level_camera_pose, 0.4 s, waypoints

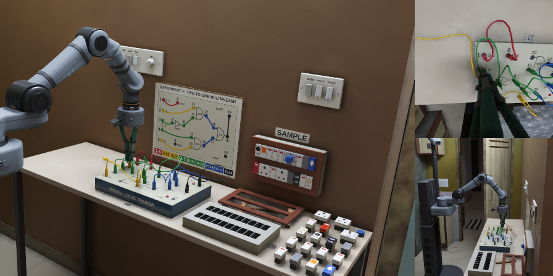R -259 590 1662, 1 100 1, 98 -1 19, 5. Base. Camera 682, 2 28 96, 100 -7 0
R435648665501600501598499519005 B500500500

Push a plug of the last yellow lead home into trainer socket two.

R435653665500600500598500519000
